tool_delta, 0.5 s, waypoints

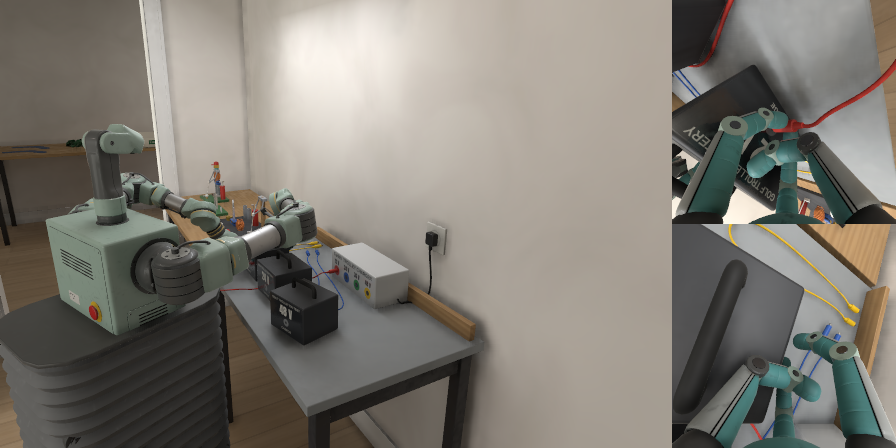R -190 586 1550, -9 82 57, 92 -15 36, 31, tips 0 28 102, 19 10 146, -18 10 147. L -328 641 1476, 44 86 25, -75 51 -42, 18, tips 0 -28 102, 11 2 140, -12 2 141. Base. Camera 685, 0 31 95, 100 -1 0

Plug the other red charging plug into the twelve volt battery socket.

R500500500500500500501t500500499i499500499m500500500 L499495503501500500504t500501500i474500485m526500485 B500500500
